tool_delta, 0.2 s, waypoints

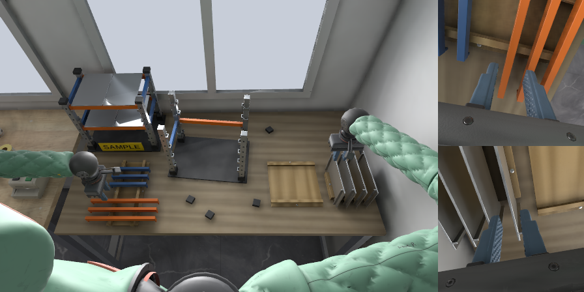R 434 928 616, 6 100 0, -100 6 1, 24. L -474 1003 515, -1 100 0, -1 0 -100, 32. Base. Camera 1107, -2 81 59, 100 3 0

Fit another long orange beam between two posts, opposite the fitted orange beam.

R500500500499501499500 L554500546500500498500 B500500500
